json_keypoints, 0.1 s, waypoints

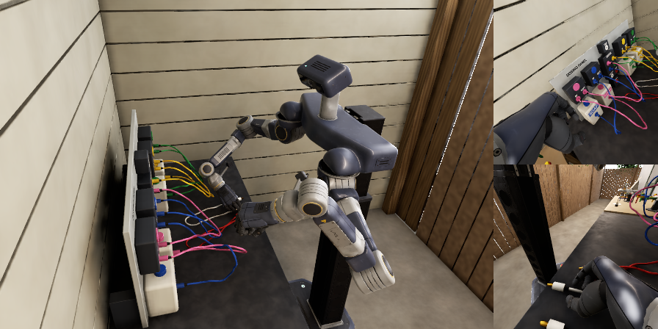R 281 -240 15, -56 -8 -82, -14 99 0, 11, tips 15 28 124, 15 64 125, 6 44 74, -10 40 66, -22 39 60. L 406 342 386, 12 -25 -96, -88 43 -22, 12, tips 15 -28 124, 16 -66 125, 6 -44 75, -10 -40 66, -21 -39 59. Base. Camera 602 1031 1014, -23 -83 -51, -97 25 2
{"right": {"points": [348.3, -230.3, 113.6, 282.7, -255.3, 15.0, 278.5, -224.9, 14.9], "thumb": [15.1, 28.3, 124.3], "index": [15.4, 64.4, 125.3], "middle": [6.1, 43.6, 74.4], "ring": [-9.6, 40.4, 65.9], "little": [-21.6, 38.8, 59.7]}, "left": {"points": [392.4, 372.2, 501.5, 392.0, 349.0, 382.6, 420.4, 335.0, 389.7], "thumb": [14.5, -27.6, 124.2], "index": [15.5, -66.1, 125.3], "middle": [6.4, -43.9, 74.8], "ring": [-9.9, -39.9, 66.1], "little": [-21.3, -39.3, 59.4]}, "base": [0.0, 0.0, 0.000]}

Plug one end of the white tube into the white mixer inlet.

{"right": {"points": [342.5, -227.1, 113.2, 278.0, -255.1, 14.7, 272.4, -224.8, 14.6], "thumb": [15.1, 28.1, 124.3], "index": [15.3, 64.7, 125.3], "middle": [6.3, 43.5, 74.2], "ring": [-10.5, 41.0, 65.2], "little": [-21.4, 38.7, 59.7]}, "left": {"points": [391.7, 371.5, 501.2, 391.8, 348.4, 382.3, 420.1, 334.6, 389.5], "thumb": [14.7, -28.0, 124.2], "index": [15.4, -66.1, 125.3], "middle": [6.3, -43.9, 74.7], "ring": [-10.0, -39.9, 65.5], "little": [-20.7, -39.3, 58.6]}, "base": [0.1, 0.0, 0.000]}
